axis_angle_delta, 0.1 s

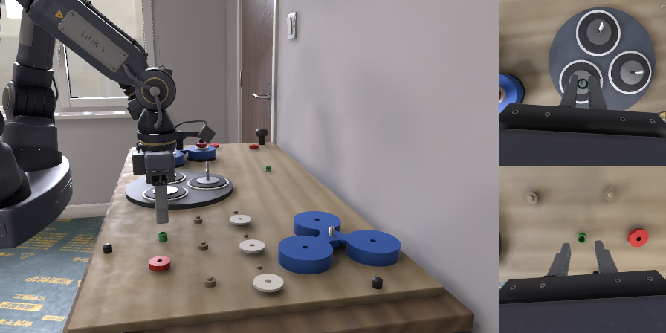R 425 -336 74, 0 0 -100, 5 -100 0, 37. L 430 18 138, 42 -11 -90, -26 -97 0, 15. Base. Camera 448 -1061 358, 18 95 -27, 98 -19 0

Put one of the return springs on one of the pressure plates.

right position: 0.0 0.0 0.0; rotation: -0.90 -0.44 0.03 0.1
left position: -0.1 -0.1 -0.5; rotation: -0.90 0.34 -0.27 0.2; gripper: 0.0
base: 0.0 0.0 0.0
